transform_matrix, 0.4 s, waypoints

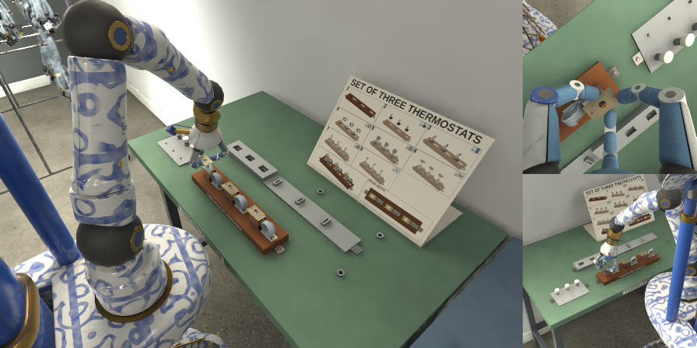R 332 315 931, -6 31 -95, 81 56 14, 28, tips 0 -24 133, 16 9 131, -20 12 133. Base. Camera 124 -490 1559, 34 68 -65, 89 -46 -2
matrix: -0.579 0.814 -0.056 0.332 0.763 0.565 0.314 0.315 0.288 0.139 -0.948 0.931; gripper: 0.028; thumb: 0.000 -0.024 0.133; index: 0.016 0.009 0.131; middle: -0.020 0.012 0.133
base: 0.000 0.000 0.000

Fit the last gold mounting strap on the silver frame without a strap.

matrix: -0.591 0.804 -0.067 0.334 0.750 0.577 0.323 0.314 0.299 0.141 -0.944 0.928; gripper: 0.013; thumb: 0.000 -0.021 0.131; index: 0.016 0.010 0.131; middle: -0.017 0.008 0.131
